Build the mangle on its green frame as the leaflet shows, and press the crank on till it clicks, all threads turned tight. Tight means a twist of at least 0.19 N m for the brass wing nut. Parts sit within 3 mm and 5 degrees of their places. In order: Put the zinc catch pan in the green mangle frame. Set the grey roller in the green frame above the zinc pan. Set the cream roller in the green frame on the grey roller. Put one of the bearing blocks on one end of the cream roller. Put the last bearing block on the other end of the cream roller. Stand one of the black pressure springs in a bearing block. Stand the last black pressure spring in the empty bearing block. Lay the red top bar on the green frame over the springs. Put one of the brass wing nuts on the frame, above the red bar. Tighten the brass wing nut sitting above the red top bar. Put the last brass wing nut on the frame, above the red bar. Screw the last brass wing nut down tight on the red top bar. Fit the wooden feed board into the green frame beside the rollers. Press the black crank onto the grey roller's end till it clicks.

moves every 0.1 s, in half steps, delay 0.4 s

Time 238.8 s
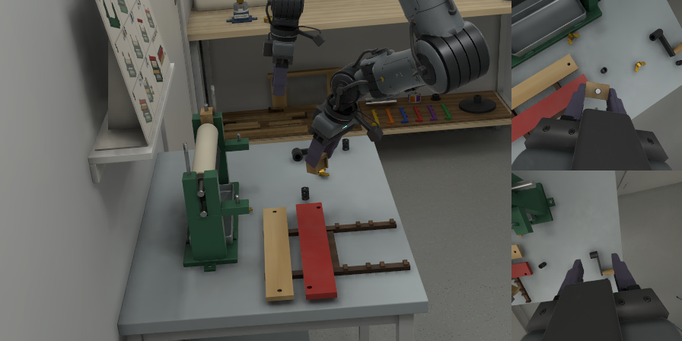C527 R498681710482598499499500600054e547578774 L515693634466589530565499576041e567610544

L414452438500470504500
L414452440500468506500
L414452440502468506500
L414452440502470504500
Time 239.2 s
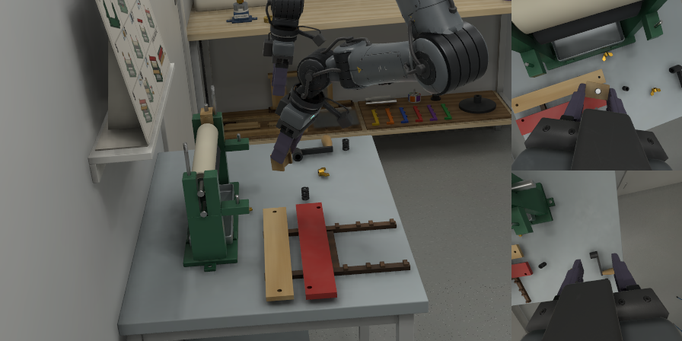C527 R498681710482598499499500600054e547578774 L496682621460590520545500590041e565609540

L416452440500470504500
L428460448500474504500e472510502
L440468458500478504500
L456484468500484502500
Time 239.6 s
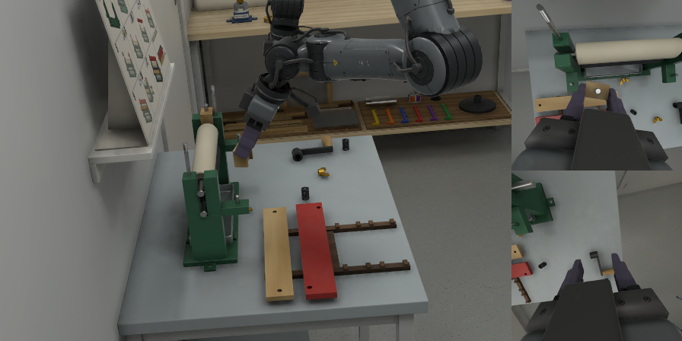C527 R498681710482598500499500600054e547578774 L477671607454588510522500598041e563609538

L470500478500488502500
L484520486
L492528494
L498520498
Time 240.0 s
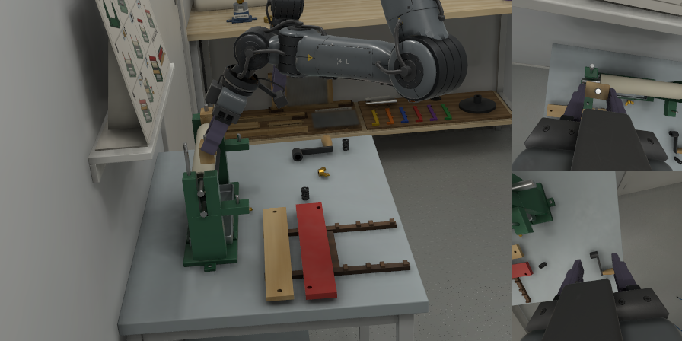C527 R498681710482598499499500600054e547578774 L462663596450587502503500600041e557611539

hold
hold
hold
hold
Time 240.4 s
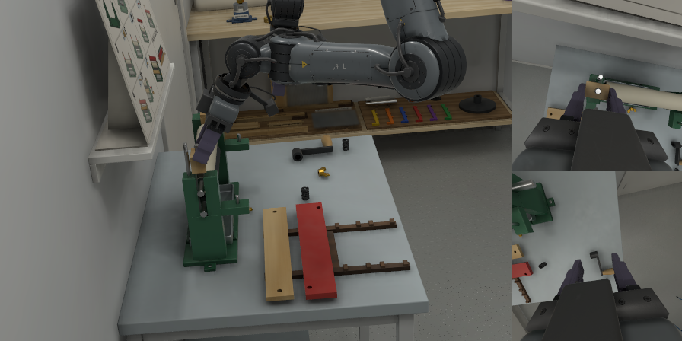C527 R498681710482598500499500600054e547578774 L459667594450587500499500600041e558612542

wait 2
L500504500500500498500
L500508500500498496500
L500510500
L500510500
L500512500
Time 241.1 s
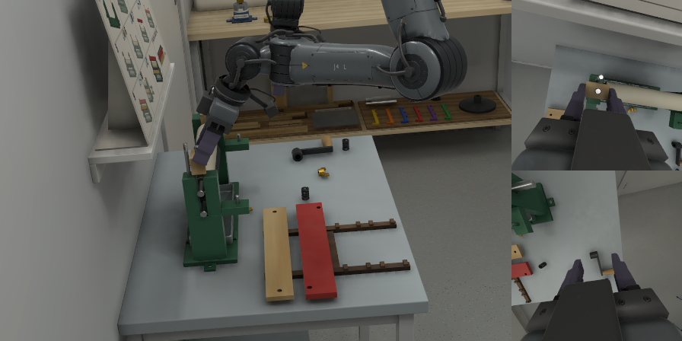C527 R498681710482598500499500600054e547578774 L459667593450587500500500600041e558612542

L500512500
L500510500
L502512500
L502512500
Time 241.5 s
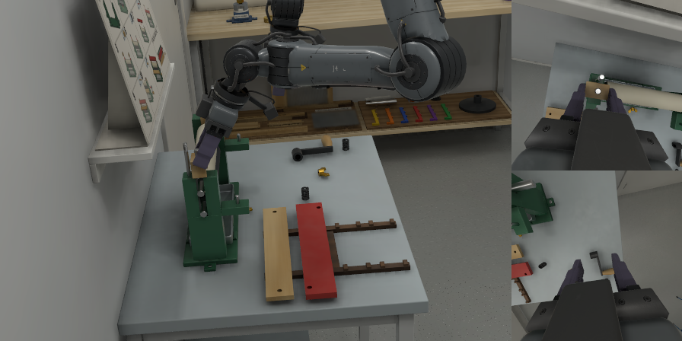C527 R498681710482598500499500600054e547578774 L459670593451587499499500600041e558613544

L502512500
L502512500500500498500
L502510500
L502510500
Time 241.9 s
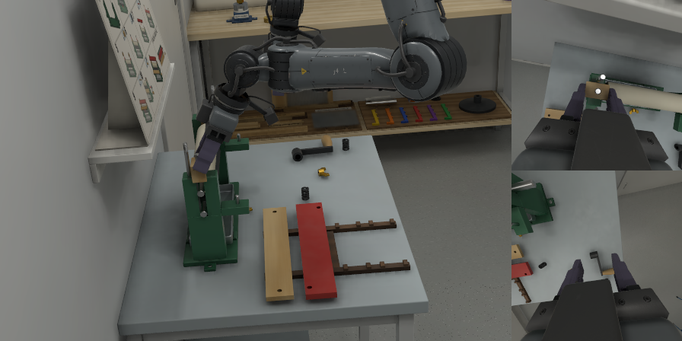C527 R498681710482598500499500600054e547578774 L458672593451587499499500600041e559613544

L502512500
L502510500
hold
hold
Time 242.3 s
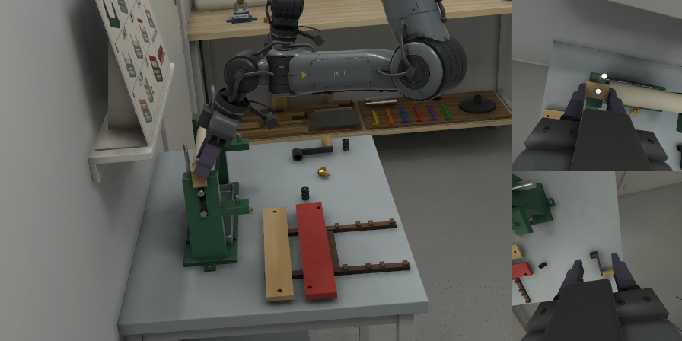C527 R498681710482598500499500600054e547578774 L458675593451587499499500600041e559613545

L500500500500500500500
hold
hold
hold
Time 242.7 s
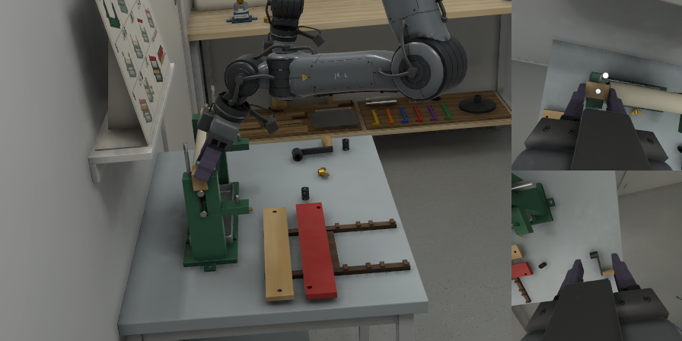C527 R498681710482598500499500600054e547578774 L458676593451587500499500600041e559613546

L500500500500500500513
hold
hold
hold
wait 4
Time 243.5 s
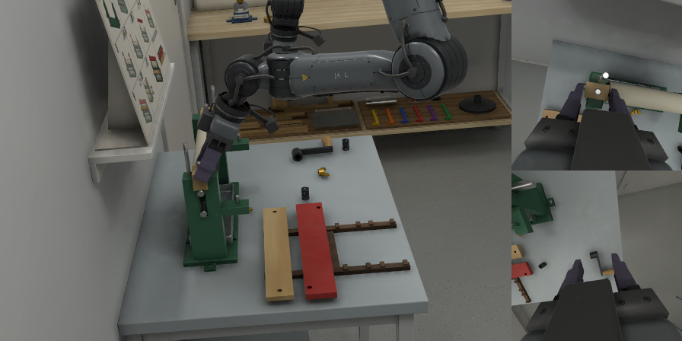C527 R498681710482598500499500600054e547578774 L458676593451587500499500600054e559613546

R522514500502512504482 L512482500
R544530500504522510500 L522468498500500498500
R560536500504526512500 L528474492
R558534502504528514500 L520482490500500500500
R558534506506530514500e566534458 L518488488
R572542506508534516500e580546438 L526498474
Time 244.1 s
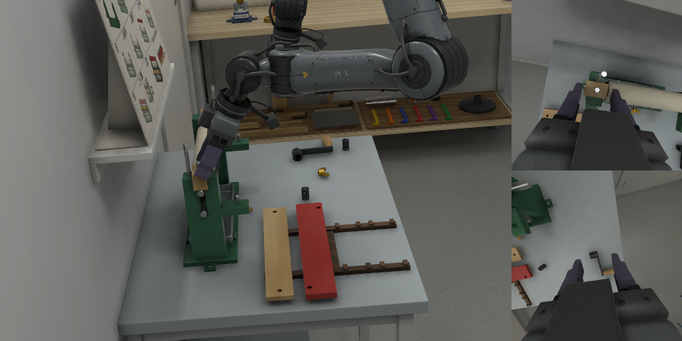C527 R501683710480598502505499600054e549578774 L460673594451587500499500600054e560613545

R586550504508540520500 L540508458
R592552504508542522500 L554516440
R592552506510542522500 L562522426
R578544502508536518500 L568524420500500498500
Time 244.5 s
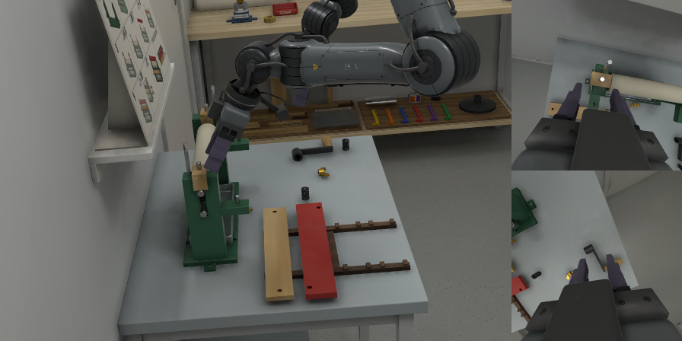C527 R514691711472595510527498596036e560583768 L465670591452588500499500600054e563610541

R560534500506528514500 L570524418
R534520502504518508500 L568522422
L570524422
R500500502 L558520434e514434458
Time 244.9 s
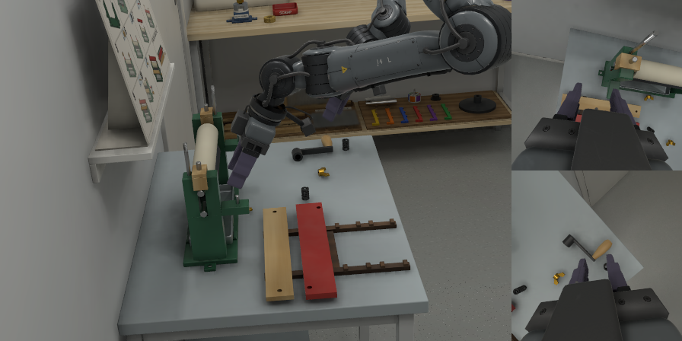C527 R531701712463590524552499585036e576592752 L475673579452588500499500600054e575600534

L544514448e506450468
L526510470e504474486
L510504490e502492496
hold
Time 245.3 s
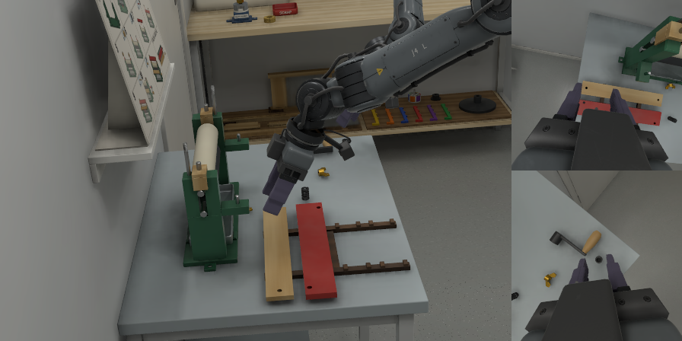C527 R540706712462587532564500577036e582595742 L493679559453588500499500600054e584583522

hold
hold
hold
hold
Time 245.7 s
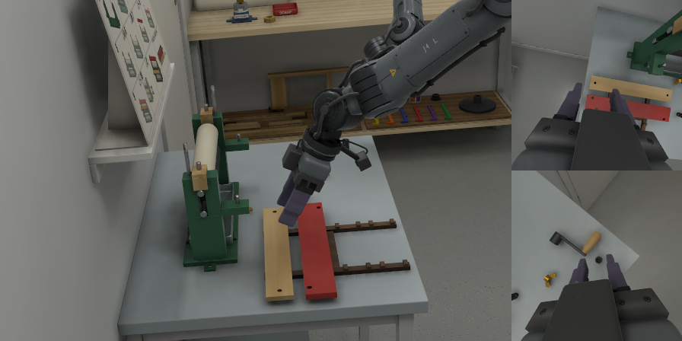C527 R540706712462587532564500577036e582595743 L498680554453588500499500600054e585576518

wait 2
R500524500
R502546500
R500552498
R502550500e486524476
R500548500e484524478
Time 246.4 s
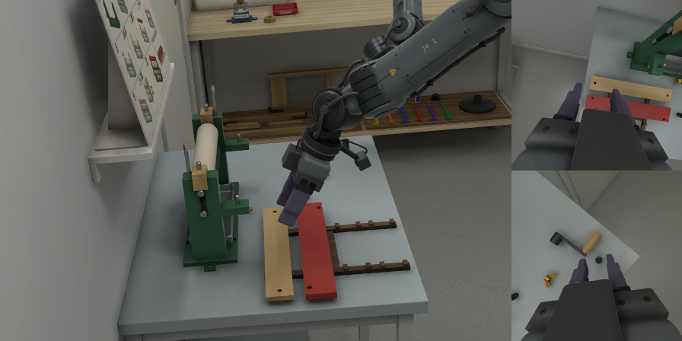C527 R540706712462587532564500577036e582595743 L497680554453588500499500600054e585576518

R500544500
R500526500
hold
hold
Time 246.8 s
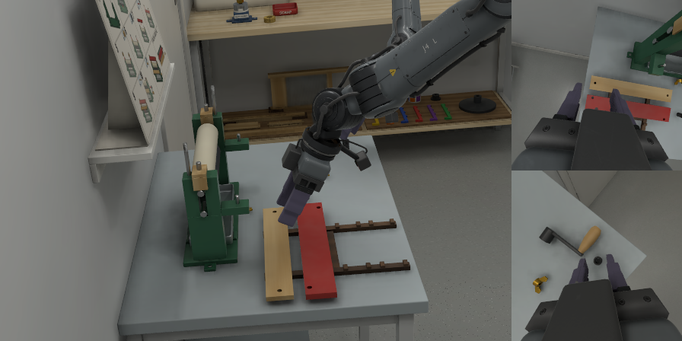C527 R540717712461587532564500577036e580600737 L497680554453588500499500600054e585576518

R502500500500500500464
R502500500
hold
hold
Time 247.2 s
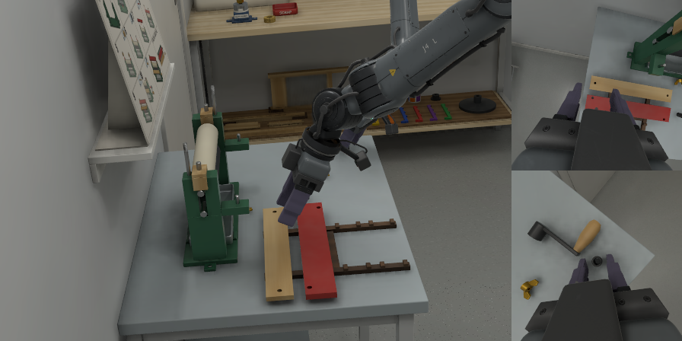C527 R540723712461587532564500577036e578603734 L497680554453588500499500600054e585576518

hold
hold
hold
hold
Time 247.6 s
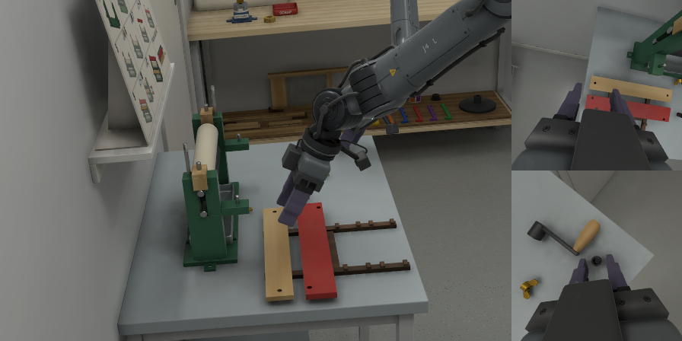C527 R540723712461587532564500577036e579603734 L497680554453588500499500600054e585576518

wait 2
R498472500
R496444498
R486440494500496500500
R470446484500492500500
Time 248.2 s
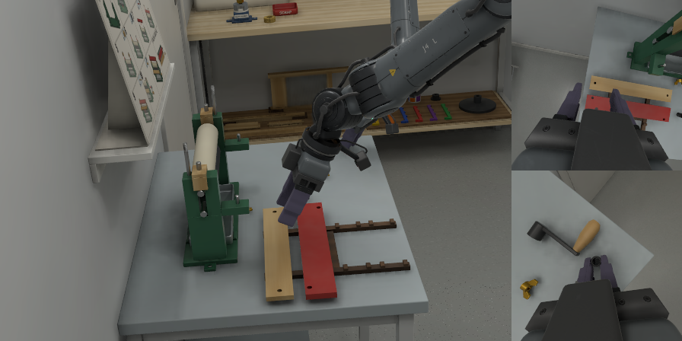C527 R540723712461587532564500577017e579603734 L497680554453588500499500600054e585576518

R444444472500488500500e486496522
R426440462500484502500e478504518
R414436456500480502500e476508512
R410434454500478500500e474512506
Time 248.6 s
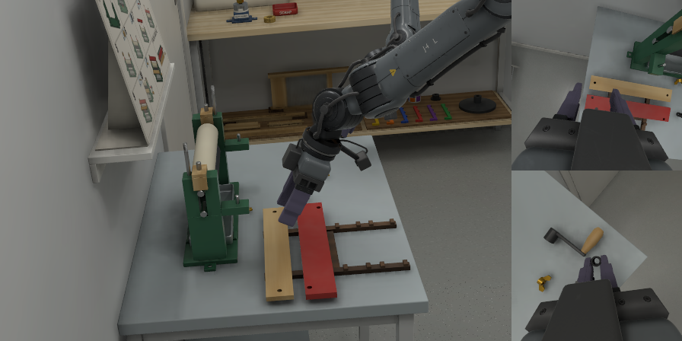C527 R539713712461587531563500578017e580599739 L498680554453588500499500600054e585576518

R408432454502478500500e472516502
R410432454500478500500
R410432452500478500500
R408432452500478502500
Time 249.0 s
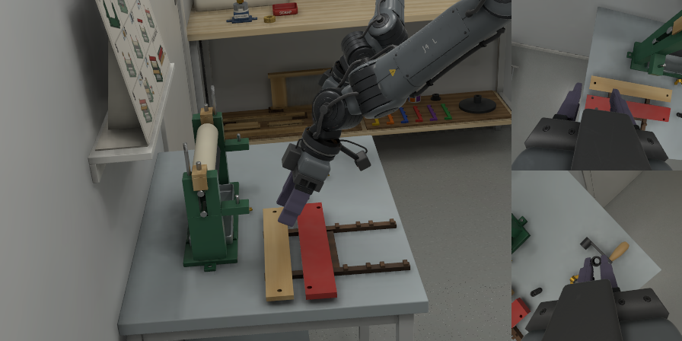C527 R521698702457587525551500586017e576599743 L497680554453588500499500600054e585576518

R408432452500478502500
R410430452500478500500e488534448
R410430452500478500500e502538420
R412432450500478500500e504540394
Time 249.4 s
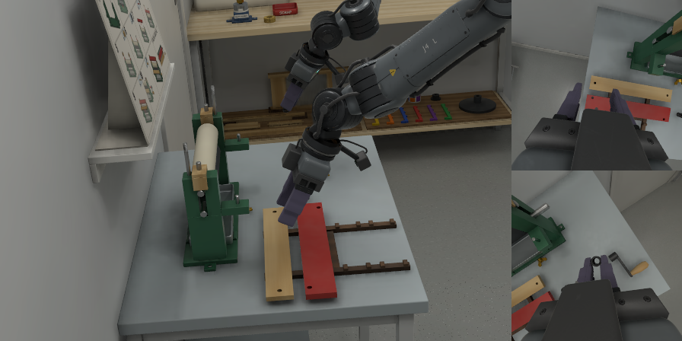C527 R503685693454587519538500593017e570603743 L497680554453588500499500600054e585576518

R410432452502478502500e501540366
R412434454502478502500e489534344
R426444462500480500500e477522352
R442458470500484500500e470510378
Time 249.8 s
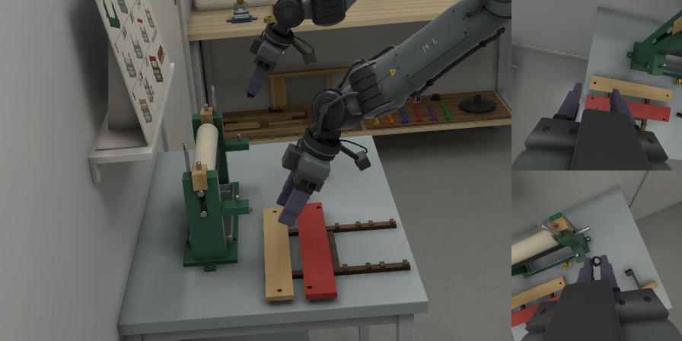C527 R481667681452587509519500598017e567611731 L497680554453588500499500600054e585576518

R458478478502488500500e474504422
R472500486502492500500e486500460
R484522492e510496486
R492542496e526494508
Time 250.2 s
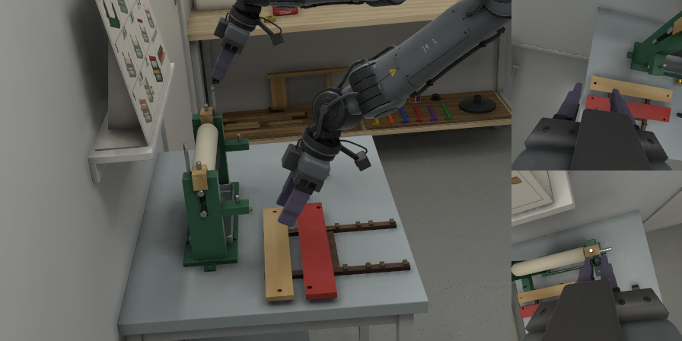C527 R463654671450587501504501600017e564618700 L497680554453588499499500600054e585576518

R498554498e530492520
R502556500e530492520
R504536500e520496512
hold
